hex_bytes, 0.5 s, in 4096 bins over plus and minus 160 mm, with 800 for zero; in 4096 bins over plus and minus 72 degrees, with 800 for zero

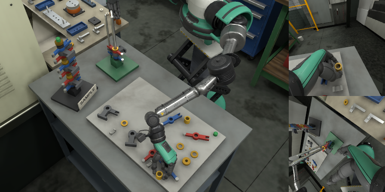R -140 832 1261, 51 17 -84, -42 90 -8, 96, tips 15 -12 123, 21 106 124, 4 106 125, -13 107 122, -28 104 102. L 50 1041 459, -25 88 -39, -83 1 55, 14, tips 15 -26 125, 15 -67 125, 6 -43 74, -10 -40 66, -22 -39 60. Base. Camera 1079, -1 77 63, 100 1 0

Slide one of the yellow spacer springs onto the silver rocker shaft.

800800800800800800000800800800800800800800800800800800800800800800800800800800800800FFF80D7747DB8188837E080180B7D68017F77D880A8007D5800800800
